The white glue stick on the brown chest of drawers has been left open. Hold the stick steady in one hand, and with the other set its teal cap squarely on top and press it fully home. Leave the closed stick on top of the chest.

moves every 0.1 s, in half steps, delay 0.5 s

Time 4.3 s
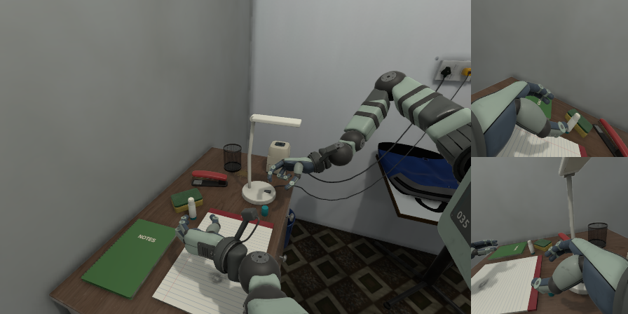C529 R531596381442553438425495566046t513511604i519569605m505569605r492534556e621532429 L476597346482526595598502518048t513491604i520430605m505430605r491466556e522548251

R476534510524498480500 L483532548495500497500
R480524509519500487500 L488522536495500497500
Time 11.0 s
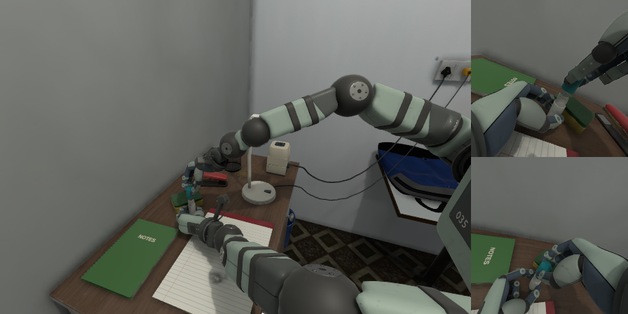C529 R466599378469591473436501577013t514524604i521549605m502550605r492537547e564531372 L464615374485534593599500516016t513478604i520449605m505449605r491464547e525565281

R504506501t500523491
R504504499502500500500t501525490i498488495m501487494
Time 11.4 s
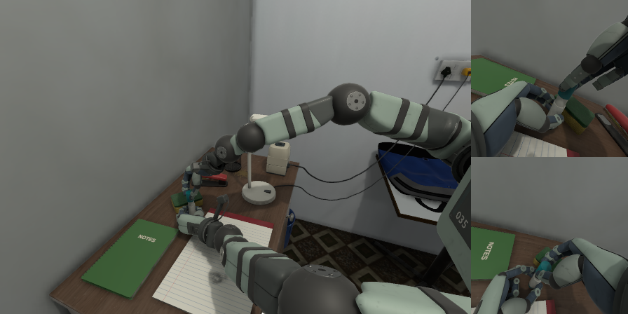C529 R466602378471592475437502577014t514524604i519550605m503551605r492537547e563534371 L464615373485534593599500516016t513478604i520449605m505449605r491464547e525565281

R504504499t502531486m499484492
R504512499i497485494
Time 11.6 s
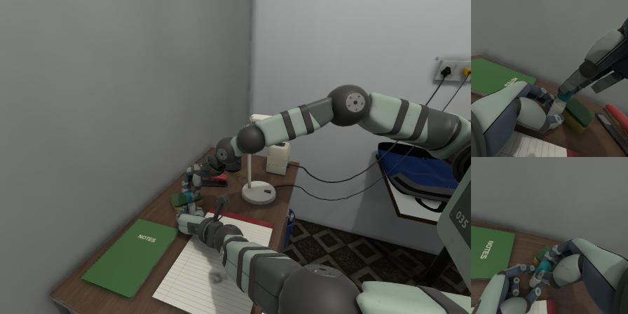C529 R466603378471592475437501577014t514524604i520550605m504551605r492537547e563534371 L464615373485534593599500516016t513478604i520449605m505449605r491464547e525565281

R504522499
R508532498m500483491
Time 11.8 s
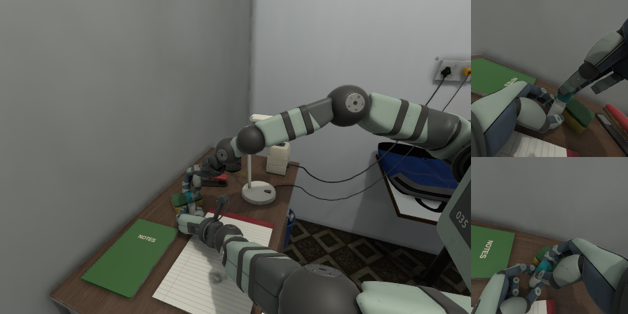C529 R466603378471593475437501577014t514524604i520550605m505551605r492537547e563534371 L464615373485534593599500516016t513478604i520449605m505449605r491464547e525565281

R512542497
R516554496
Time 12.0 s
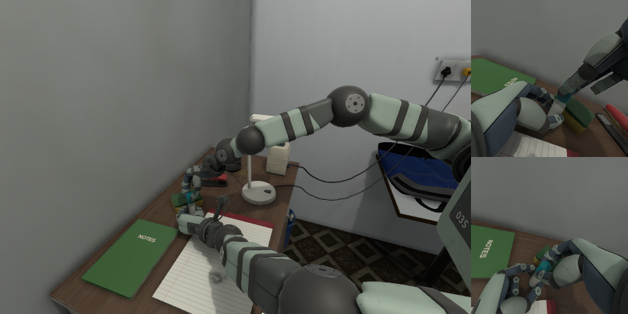C529 R466603378471593475437501577014t513524604i521549605m506551605r492537547e563535371 L464615373485534593599500516016t513478604i520449605m505449605r491464547e525565281

R511558495t503532485m498485493
R511556493 Lt503487496i498508497m499509496
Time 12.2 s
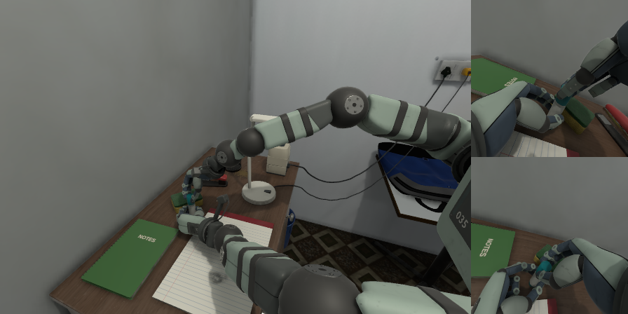C529 R466605378471593475437501577013t512524604i521549605m503551605r492537547e562536371 L464615373485534593599500516016t513478604i520449605m505449605r491464547e525565281

hold
hold
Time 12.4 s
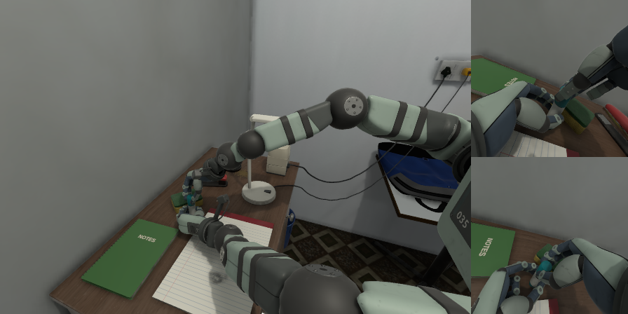C529 R466606379469592476437499578014t514523604i521549605m506551604r492537547e562536371 L464615373485534593599500516016t513477604i520449606m505448605r491464547e525565281

hold
R504524499
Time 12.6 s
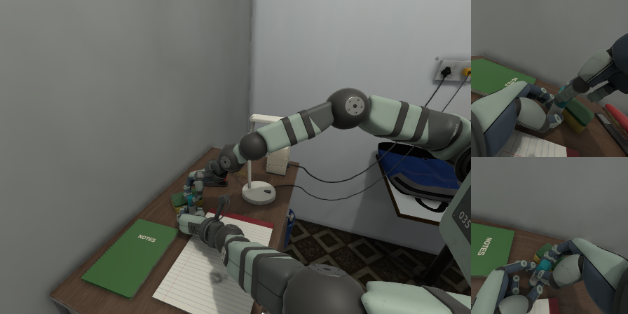C529 R466607379468591476437498578014t515524604i521549605m506551604r492537547e562537372 L464615373485534593599500516016t513476604i520448606m505447606r491464547e525565282

R498500500
R496492501
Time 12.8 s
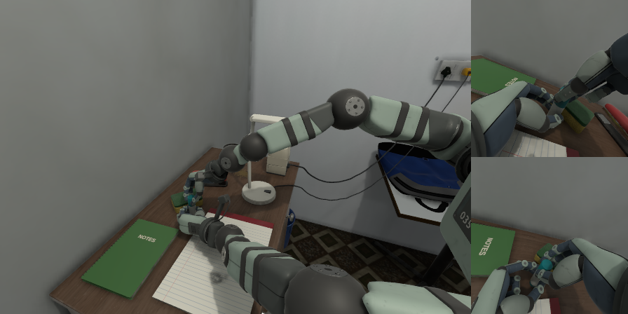C529 R466607378468591476437498577012t516525603i521549605m501551604r492537547e562537372 L464615373485534593599500516016t513476604i519448606m505448606r491464547e525565282

R502488500
R506488500
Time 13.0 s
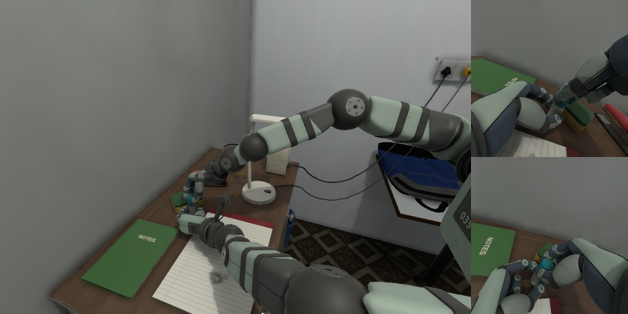C529 R466607378468591476437498577012t517526603i521550605m500550604r492537547e562537372 L464615373485534593599500516016t513476604i519448606m505448606r491464547e525565282

R506488500t501526489i497485494m505486493 Lt500485496m500506498
Rt502523491i497486494m505487493
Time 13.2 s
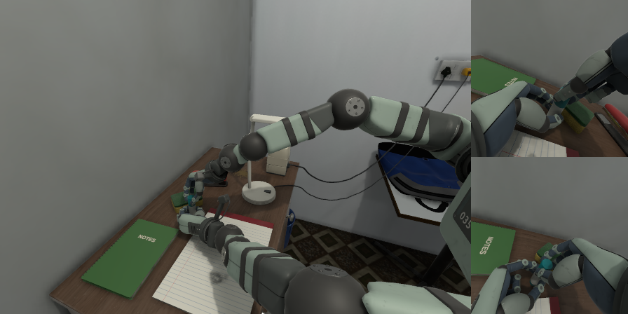C529 R466606378470592475436500577012t516526603i521550605m500550605r492537547e562537371 L464615374485534593599500516016t513477604i519449605m505448605r491464547e525565282

Rt502524490m504486493
Rt503528487i495484493m501483491
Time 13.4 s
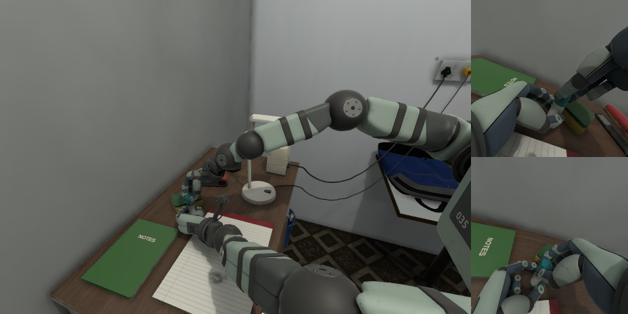C529 R465606378471593475436501577012t515526603i521551605m500551605r492537547e562536371 L463615374485534593599500516016t514478604i519449605m505449605r491464547e525565281

Rt503530486
Rt502524491i497487495m499487494 Lt499489497i500506498m500505498
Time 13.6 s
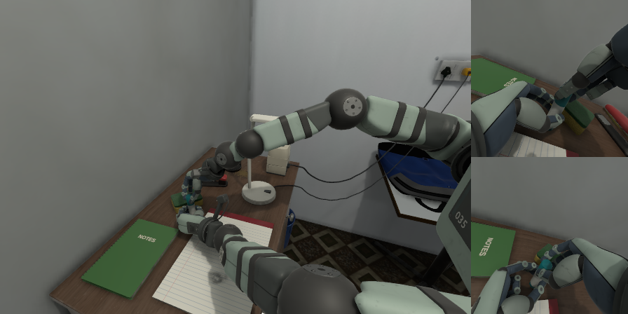C529 R466605378471593475436501577012t515526603i521551606m500551605r492537547e562536371 L464615374485534593599500516016t515478604i519449605m505449605r491464547e525564281

R504500499t500509498i500495499m498495498 Lt500496499i500502499m500502499
R504506499t499500500i501500500m498500500 Lt500501500i500499500m500499500
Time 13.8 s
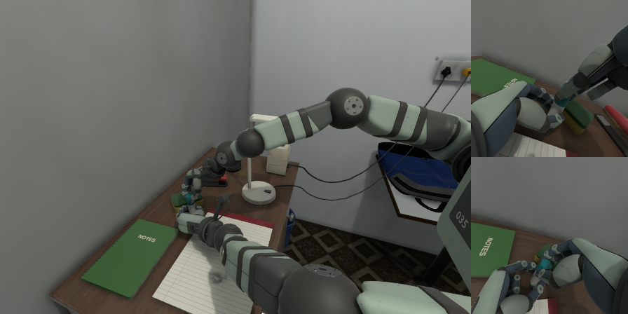C529 R466605378472593475437501577014t515525604i522551605m504552606r492537547e562536371 L464615373485534593599500516016t515477604i519449605m505449605r491464547e525564281

Ri500501500m500501500
Rt499500500m500502500 Lt500501500i499499500m500499500
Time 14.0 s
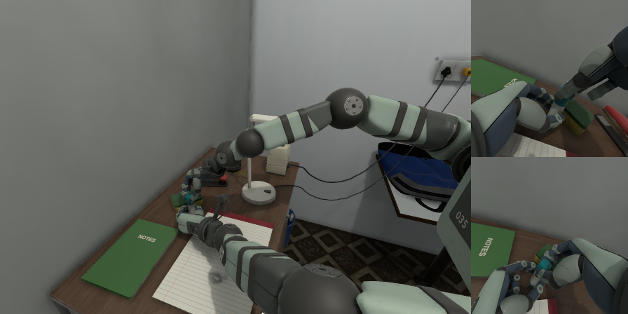C529 R466605379472593475437501577014t516525604i520551605m507552606r492537547e562536371 L464615373485534593599500516016t515477604i519449605m505449605r491464547e525564281

Rt499500500i500501500 Lt500501500m500499500
Rt500498500i500503500m500503500 Lt500503500i500497500m500497500
